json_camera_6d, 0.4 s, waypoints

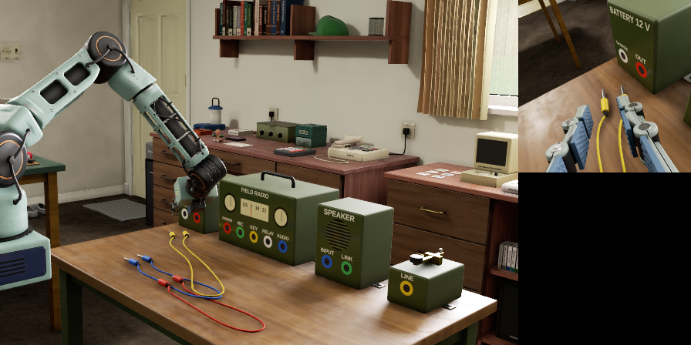R -206 98 1732, -31 35 89, 93 -8 36, 32. Base. Camera 541, 2 -98 -19
{"arm": {"position": [-0.206, 0.098, 1.732], "rotation": [-0.195, -0.934, 0.300, 0.931, -0.081, 0.355], "gripper": 0.032}, "base": [0.000, 0.000, 0.000]}

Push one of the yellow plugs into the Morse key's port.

{"arm": {"position": [-0.187, 0.139, 1.780], "rotation": [-0.173, -0.891, 0.420, 0.952, -0.042, 0.302], "gripper": 0.032}, "base": [0.000, 0.000, 0.000]}
